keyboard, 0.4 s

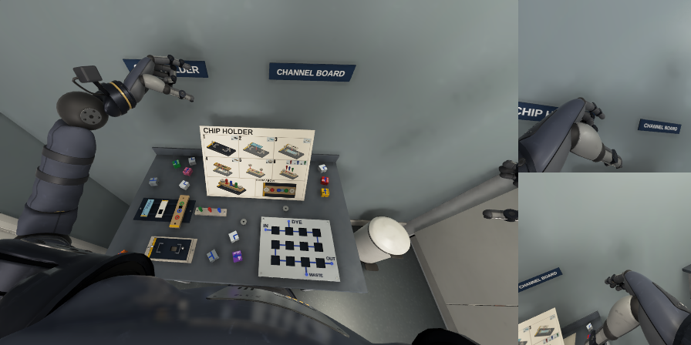R 452 287 166, -59 47 65, 64 -22 74, 96, tips 15 -12 123, 21 106 124, 4 106 125, -13 107 122, -28 104 102. L -187 235 456, 85 41 35, 13 47 -87, 49, tips 15 -2 127, 15 -88 125, 6 -44 74, -10 -40 66, -21 -39 60. Base. Head 12 54. Camera 698, 0 81 58, 100 0 0

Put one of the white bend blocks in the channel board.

L> a27 f49 w18 i7 e3 j14 x14 thumb 0 -9 0 index 0 8 0
